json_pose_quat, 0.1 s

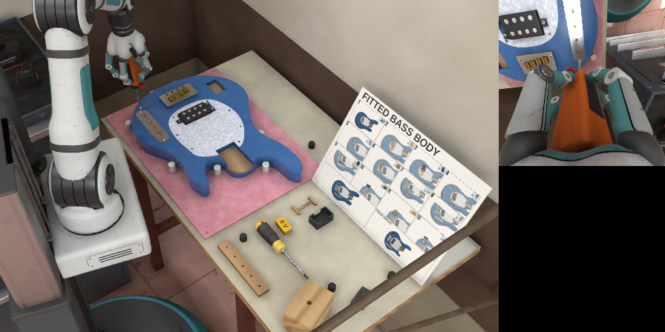R 247 472 190, -2 2 -100, -70 71 3, 37, tips 0 -30 145, 25 -9 146, 16 20 146, -9 22 145, -25 -6 145. Base. Camera 119 -972 1354, 21 64 -74, 94 -33 -2
{"arm": {"position": [0.247, 0.472, 0.190], "rotation": [0.005, 0.379, -0.925, -0.012], "gripper": 0.037, "thumb": [0.000, -0.030, 0.145], "index": [0.025, -0.009, 0.146], "middle": [0.016, 0.020, 0.146], "ring": [-0.009, 0.022, 0.145], "little": [-0.025, -0.006, 0.145]}, "base": [0.000, 0.000, 0.000]}

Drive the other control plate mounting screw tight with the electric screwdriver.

{"arm": {"position": [0.247, 0.472, 0.185], "gripper": 0.022, "thumb": [0.000, 0.003, 0.125], "index": [-0.018, 0.004, 0.112], "middle": [-0.006, -0.013, 0.116], "ring": [0.009, -0.011, 0.118], "little": [0.014, 0.004, 0.114]}}
